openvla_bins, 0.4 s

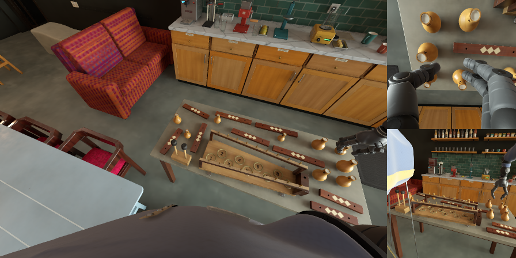R 870 121 817, 0 57 82, -92 -32 22, 48, tips 0 -36 177, 15 35 178, -15 35 178. Base. Camera 930, -1 -58 -82

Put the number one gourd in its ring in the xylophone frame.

189 159 129 128 127 127 82 128 128 128 128 128 128 128 128 128 128 128 128
